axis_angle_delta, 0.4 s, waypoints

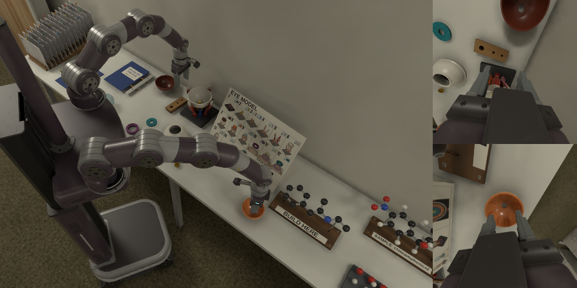R 568 -336 84, 0 0 -100, -52 -85 0, 46. L 500 404 152, -1 0 -100, 83 56 -1, 60. Base. Camera 162 -811 1275, 25 55 -80, 93 -37 4

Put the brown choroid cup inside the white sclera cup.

right position: 0.0 0.0 0.0
left position: -3.9 8.0 -4.4; rotation: 0.03 0.00 1.00 10.5
base: 0.0 0.0 0.0
